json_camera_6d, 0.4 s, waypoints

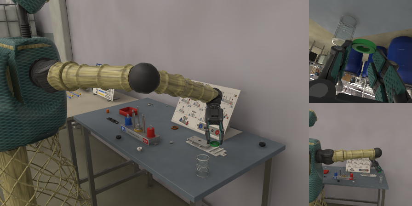R 273 162 1229, -9 85 -53, 99 1 -14, 42. Base. Camera 668, -4 -95 -30
{"arm": {"position": [0.273, 0.162, 1.229], "rotation": [0.113, 0.533, 0.838, 0.990, 0.012, -0.141], "gripper": 0.042}, "base": [0.000, 0.000, 0.000]}

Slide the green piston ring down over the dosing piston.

{"arm": {"position": [0.171, 0.104, 1.315], "rotation": [-0.020, 0.543, 0.840, 0.997, -0.050, 0.055], "gripper": 0.040}, "base": [0.000, 0.000, 0.000]}
